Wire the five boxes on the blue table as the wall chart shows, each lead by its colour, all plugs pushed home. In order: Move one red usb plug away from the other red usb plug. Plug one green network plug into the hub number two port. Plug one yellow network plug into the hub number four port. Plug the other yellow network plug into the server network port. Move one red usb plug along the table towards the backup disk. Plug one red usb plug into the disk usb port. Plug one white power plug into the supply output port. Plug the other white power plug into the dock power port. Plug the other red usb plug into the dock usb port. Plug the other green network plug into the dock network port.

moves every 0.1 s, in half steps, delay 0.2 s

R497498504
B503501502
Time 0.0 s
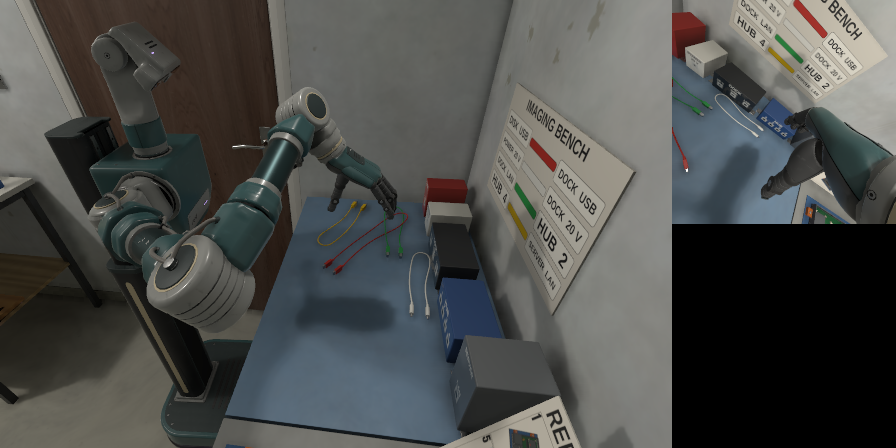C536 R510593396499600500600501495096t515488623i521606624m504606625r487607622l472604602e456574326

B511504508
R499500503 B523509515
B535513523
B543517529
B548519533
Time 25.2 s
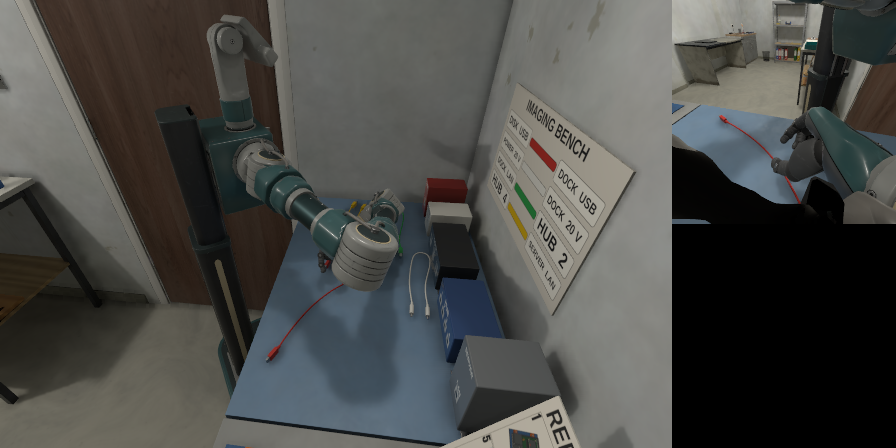C536 R494650411477579443403486520015t515526625i515567625m506543574r490540566l479539560e509595363

hold
R508496514i500501500
R523492529
R545486553502500499500
R563484573
R575484587504498498500
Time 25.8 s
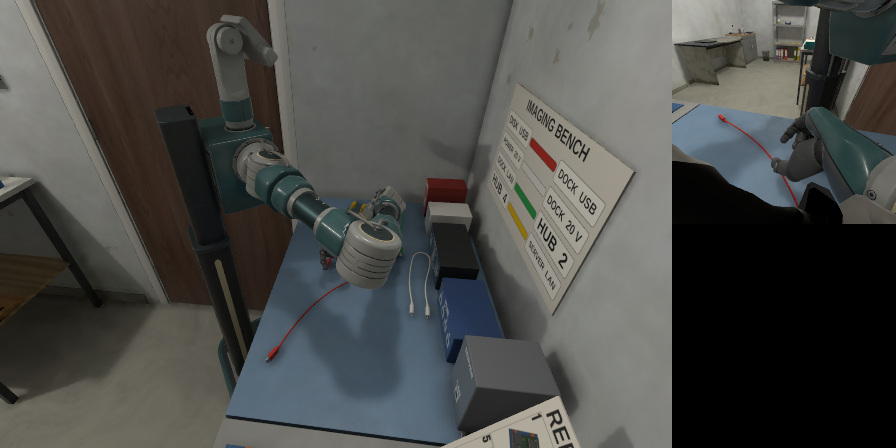C536 R496650414477579443403486519015t515526625i515568625m506543574r490540566l479539560e512595365

R578488592504498498500
R579492594506500499500
R579494594506500499500e558490589
R579496594506498499500e555466597
R580498593505498497500e552448608
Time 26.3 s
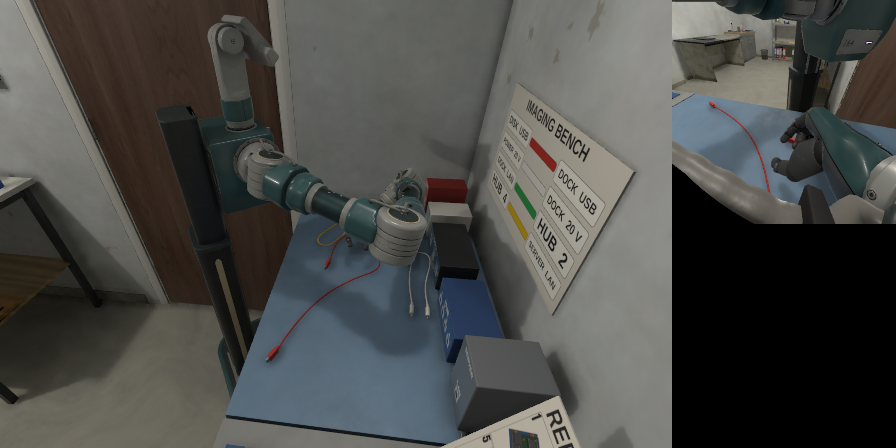C536 R514647434478581445403486519015t515526625i515568625m506543574r490540566l479539560e528599384

R579502594
R577510588503500496500
R564530567504498498500
R548550542504498498500e515486578
R525546516
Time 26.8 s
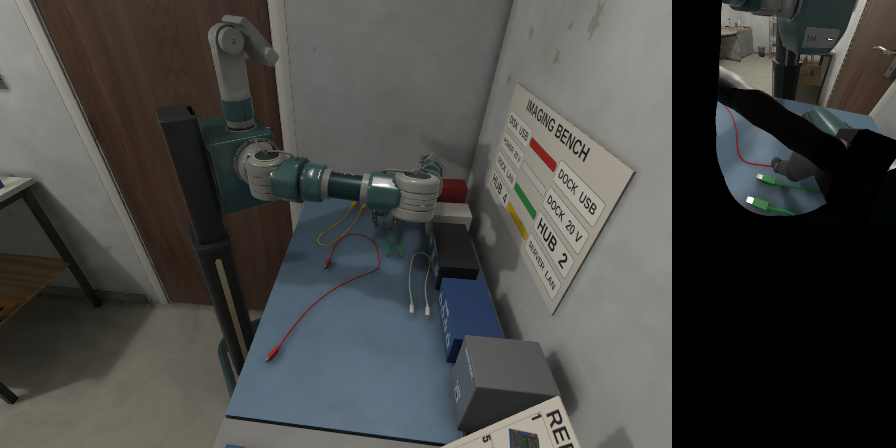C536 R535647458478583448403486518015t515526625i515568625m506543574r490540566l479539560e540592410

R507524501503500496500
R495510496
hold
hold
hold
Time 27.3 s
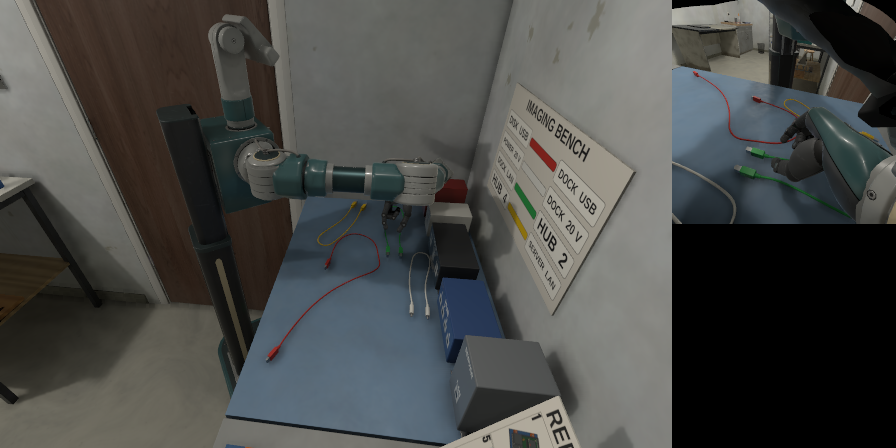C536 R542655463479584450402486517015t515526625i515568625m506543574r490540566l479539560e541591420

R493506492
R489514483
R484528470
R480540463
R480548463498498501500
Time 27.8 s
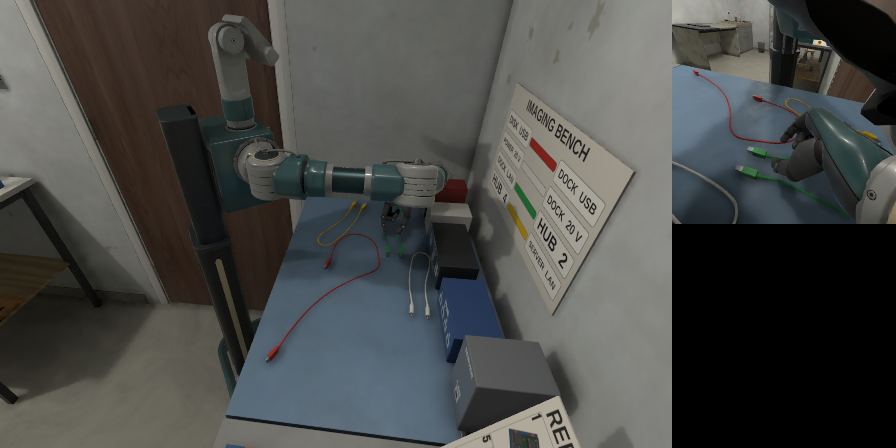C536 R541657461479584450402486517015t515526625i515568625m506543574r490540566l479539560e541591418

R485546472
R491532487
R494518494
R497508499
Rt498499500
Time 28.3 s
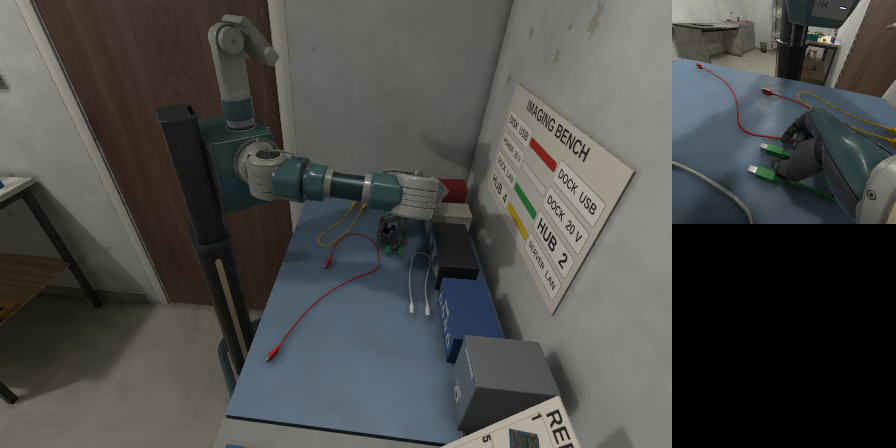C536 R537667454479584449402486516015t516527625i515568625m506543574r490540566l479539560e540596413

Rt497498500
hold
Rt496497500
R495504498t497502500i500496500
R495502498
Ri500496500
R496500500t498503500i500495500
hold
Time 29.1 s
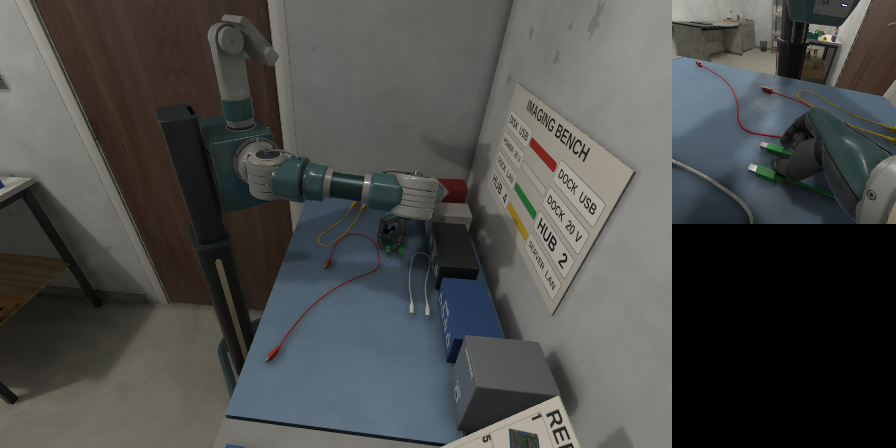C536 R538667454480584449402487516011t517528624i515566625m506543574r490540566l479539560e540596413

Rt498503500i500495500
Rt498503500i500495500
Ri500495500
Rt498503500i500495500
Rt498504500i500499500
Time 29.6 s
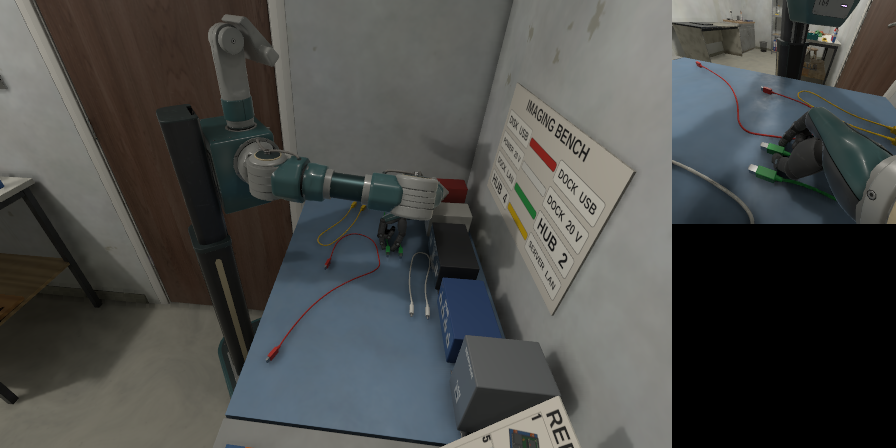C536 R537667454480584449402486516005t517532624i516559626m506543574r490540566l479539560e540596413

Rt499504499i501494498m500500499r500500499l500500499
Rt499510496i502488495m500500497r500500497l500500497
Rt500515494i503483493
Rm500500497r500500497l501500497
R497496499t500511497i502490497m500500497r500500497l501501498
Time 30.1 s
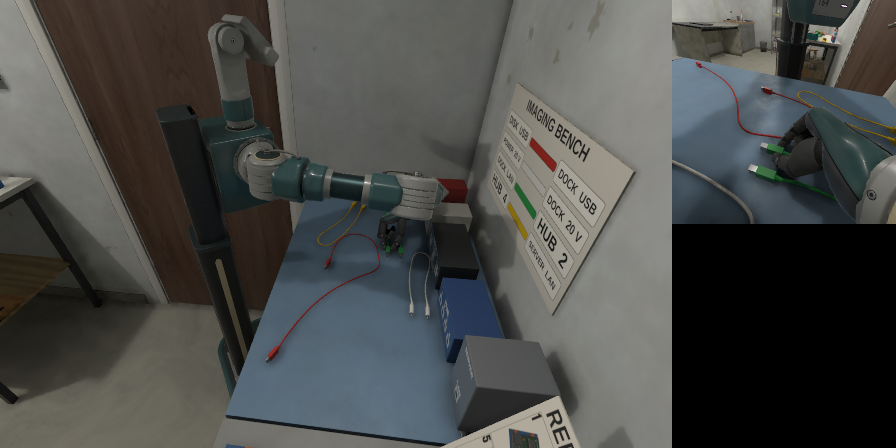C536 R537667454480584449402486516002t517533624i516556625m506544573r490540565l479539559e540596413

R497490499t499506498i501494498m500500497r500500497l501501498
R498480501m500500497r500500497l500500498
R496472502m500500497r500500497l500500498
R496468502t501507498m500500497l500500498
R497468499
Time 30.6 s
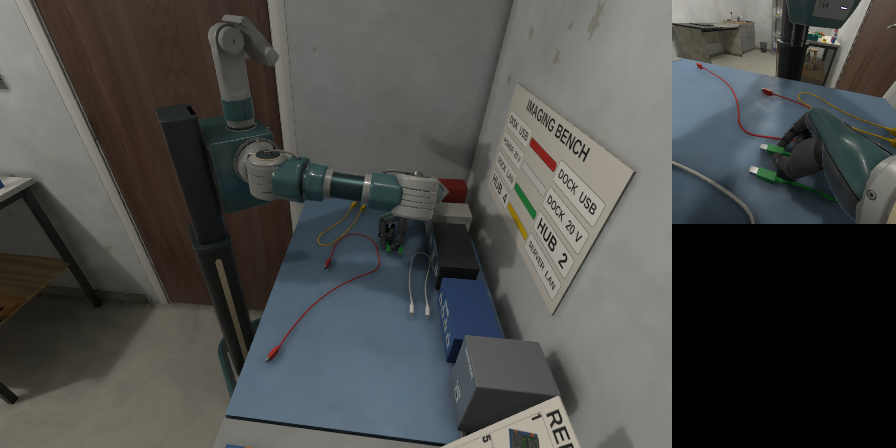C536 R537666454480584449402486516002t516533624i516556625m506544568r490540561l479540555e540595413

R498478501m500501498r499501499l500501499
R498490501
hold
Rm500500499r500502499
hold
